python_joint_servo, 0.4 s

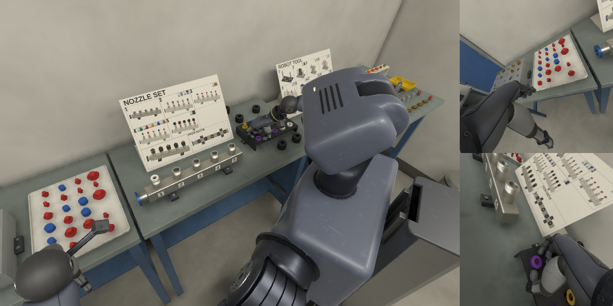R joints 89 100 -104 123 78 -40 6, 409 -404 36, 0 0 -100, 94 33 0, 22, tips 17 21 106, 17 72 107, 6 44 74, -10 40 66, -21 39 59. L joints 23 64 4 121 63 -93 26, 470 389 168, 0 0 -100, -100 0 0, 96, tips 15 12 123, 21 -106 124, 4 -106 125, -13 -107 122, -28 -104 102. Torso joints 646. Base. Camera 56 359 761, 39 -60 -70, -83 -56 1
right.servo_j([1.556, 1.754, -1.821, 2.140, 1.369, -0.699, 0.097])
right.gripper.move(0.022)
right.move_thumb(0.017, 0.021, 0.106)
right.move_index(0.017, 0.072, 0.107)
right.move_middle(0.006, 0.044, 0.074)
right.move_ring(-0.010, 0.040, 0.066)
right.move_little(-0.021, 0.039, 0.059)
left.servo_j([0.394, 1.125, 0.075, 2.110, 1.101, -1.629, 0.452])
left.gripper.move(0.096)
left.move_thumb(0.015, 0.012, 0.123)
left.move_index(0.021, -0.106, 0.124)
left.move_middle(0.004, -0.106, 0.125)
left.move_ring(-0.013, -0.107, 0.122)
left.move_little(-0.028, -0.104, 0.102)
torso.move(0.646)
base.move(0.000, 0.000, 0.000)

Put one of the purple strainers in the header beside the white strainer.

right.servo_j([1.555, 1.749, -1.820, 2.142, 1.353, -0.709, 0.119])
right.gripper.move(0.013)
right.move_thumb(0.018, 0.026, 0.106)
right.move_index(0.018, 0.065, 0.107)
right.move_ring(-0.010, 0.040, 0.065)
left.servo_j([0.396, 1.125, 0.074, 2.111, 1.101, -1.630, 0.453])
